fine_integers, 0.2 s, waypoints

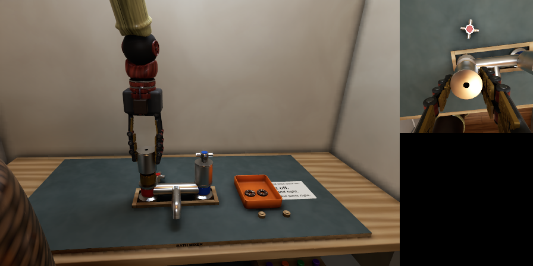R 584 -63 159, 1 0 -100, 16 -99 0, 51. Base. Camera -3 -287 448, 93 12 -34, 14 -99 3
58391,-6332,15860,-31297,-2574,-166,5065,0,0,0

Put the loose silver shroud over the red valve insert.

58345,-6355,14302,-31297,-2572,-138,4163,56,-4,0
